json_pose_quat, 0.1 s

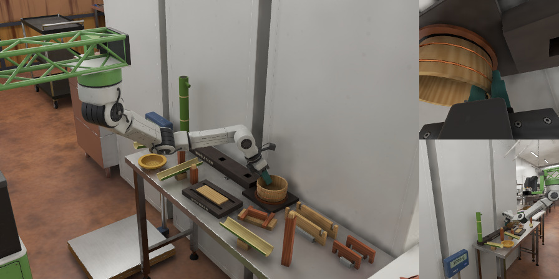R 963 -158 56, 41 -24 -88, 27 95 -13, 12. Camera -197 -1295 1048, 54 72 -45, 80 -60 1
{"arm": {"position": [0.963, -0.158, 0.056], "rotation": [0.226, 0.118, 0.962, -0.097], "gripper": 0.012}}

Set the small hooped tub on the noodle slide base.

{"arm": {"position": [0.962, -0.158, 0.052], "rotation": [0.226, 0.118, 0.962, -0.099], "gripper": 0.000}}
